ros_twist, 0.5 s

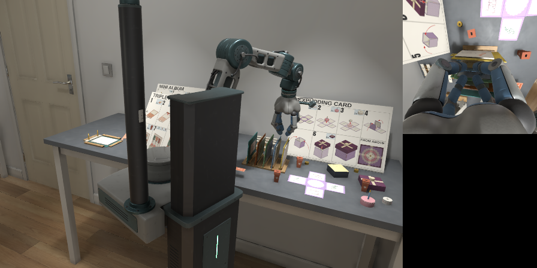R -113 -545 167, 6 -17 -98, 43 90 -13, 25, tips 0 -22 158, 22 0 158, 0 22 158, -22 0 158. Base. Camera -678 553 557, 66 -68 -33, -71 -70 3

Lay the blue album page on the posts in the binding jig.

twist: {linear: {x: 0.036, y: 0.007, z: -0.093}, angular: {x: 0.00, y: 0.00, z: 0.00}}
gripper: {position: 0.025}
thumb: {thumb_x: 0.000, thumb_y: 0.000, thumb_z: 0.000}
index: {index_x: 0.000, index_y: 0.000, index_z: 0.000}
middle: {middle_x: 0.000, middle_y: 0.000, middle_z: 0.000}
ring: {ring_x: 0.000, ring_y: 0.000, ring_z: 0.000}
cmd_vel: {linear: {x: 0.000, y: 0.000}, angular: {z: 0.000}}
